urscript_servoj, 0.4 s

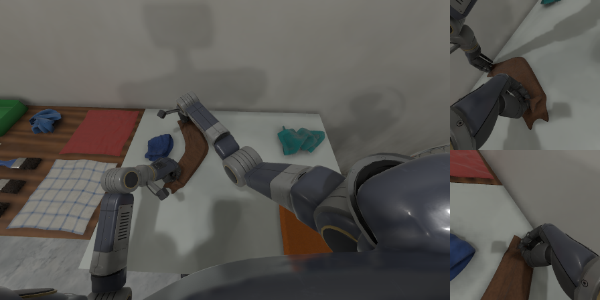R joints -20 53 0 37 -9 -53 15, 693 -1 820, 2 0 -100, 99 13 2, 0, tips 17 51 119, 25 57 125, 4 54 123, -13 51 122, -28 52 110. L joints 75 11 -88 109 30 -76 -29, 411 92 820, 1 -1 -100, -69 72 -1, 0, tips 15 -45 121, 21 -57 125, 4 -55 125, -13 -50 122, -28 -53 109. Torso joints 584. Base. Head -17 57. Camera 101 -20 1432, 52 -16 -84, -29 -96 0
servoj([-0.3409, 0.9216, -0.0078, 0.6474, -0.1551, -0.9201, 0.2676]) # right
rq_move(255) # right
set_thumb([0.017, 0.051, 0.119]) # right
set_index([0.025, 0.057, 0.125]) # right
set_middle([0.004, 0.054, 0.123]) # right
set_ring([-0.013, 0.051, 0.122]) # right
set_little([-0.028, 0.052, 0.110]) # right
servoj([1.3119, 0.1942, -1.5374, 1.9030, 0.5228, -1.3199, -0.5009]) # left
rq_move(255) # left
set_thumb([0.015, -0.045, 0.121]) # left
set_index([0.021, -0.057, 0.125]) # left
set_middle([0.004, -0.055, 0.125]) # left
set_ring([-0.013, -0.050, 0.122]) # left
set_little([-0.028, -0.053, 0.109]) # left
set_torso([0.584])
set_base([0.000, 0.000, 0.0000])
set_head([-0.2979, 0.9938])

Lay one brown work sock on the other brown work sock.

servoj([-0.3382, 0.9194, -0.0072, 0.6446, -0.1538, -0.9149, 0.2651]) # right
set_thumb([0.019, 0.068, 0.110]) # right
set_index([0.020, 0.040, 0.118]) # right
set_middle([0.004, 0.048, 0.120]) # right
servoj([1.3161, 0.1935, -1.5392, 1.8988, 0.5240, -1.3168, -0.5057]) # left
set_thumb([0.019, -0.069, 0.109]) # left
set_index([0.020, -0.039, 0.117]) # left
set_middle([0.004, -0.048, 0.121]) # left
set_little([-0.028, -0.054, 0.109]) # left
set_base([0.000, 0.000, -0.0003])
